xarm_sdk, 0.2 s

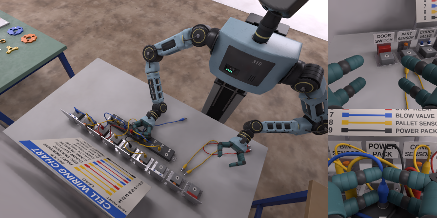R 532 -302 69, 100 -1 -1, -1 -100 2, 0, tips 19 -7 108, 19 7 107, -19 13 108, -19 -11 108. L 438 128 143, 94 -21 -27, -22 -98 -1, 47, tips 19 32 115, 19 -32 115, -19 -32 116, -19 31 115. Base. Camera 806 -30 930, -49 -24 -84, -52 85 6
right.set_servo_cartesian([531.8, -301.9, 68.8, 108.3, -88.7, 70.9])
right.set_gripper_position(0)
right.move_thumb(18.6, -7.2, 107.8)
right.move_index(18.6, 7.2, 107.2)
right.move_middle(-18.6, 12.9, 107.9)
right.move_ring(-18.6, -11.5, 107.7)
left.set_servo_cartesian([437.6, 128.2, 143.0, -178.9, -74.5, -13.9])
left.set_gripper_position(360)
left.move_thumb(18.6, 31.7, 115.4)
left.move_index(18.6, -31.8, 115.4)
left.move_middle(-18.6, -32.2, 115.7)
left.move_ring(-18.6, 31.5, 115.1)
base.move(0.0, 0.0, 0.0)

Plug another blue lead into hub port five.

right.set_servo_cartesian([532.0, -301.7, 69.0, 103.2, -88.9, 76.2])
right.move_thumb(18.5, -8.2, 105.8)
right.move_index(18.6, 5.7, 104.2)
right.move_middle(-18.6, 7.4, 103.9)
right.move_ring(-18.6, -8.0, 103.7)
left.set_servo_cartesian([435.9, 139.4, 150.6, -179.8, -74.4, -16.0])
left.set_gripper_position(215)
left.move_thumb(18.6, 21.9, 109.5)
left.move_index(18.6, -21.9, 109.5)
left.move_middle(-18.6, -21.8, 109.4)
left.move_ring(-18.6, 21.6, 109.2)
base.move(0.0, 0.1, 0.0)
